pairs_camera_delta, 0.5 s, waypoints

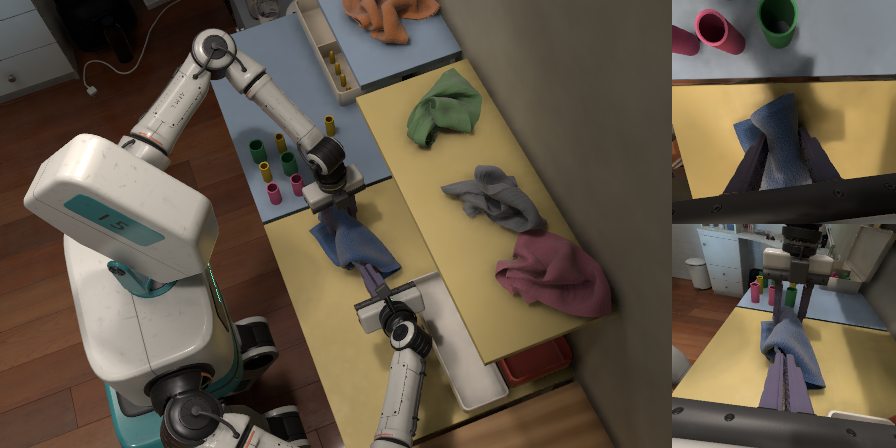R 67 104 1569, -28 -44 86, 92 -37 11, 4. L 14 -1 1696, 13 53 84, 88 -44 15, 46. Base. Camera 1515, -9 -47 -88

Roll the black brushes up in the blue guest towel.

R: position x=+0 y=+0 z=+0 rotation rx=+0.0 ry=-0.2 rz=-0.4 grip=-4 | L: position x=+0 y=+0 z=+0 rotation rx=+0.0 ry=+0.1 rz=+0.0 grip=-1 | base forward=+0 left=+0 turn_left=+0.0
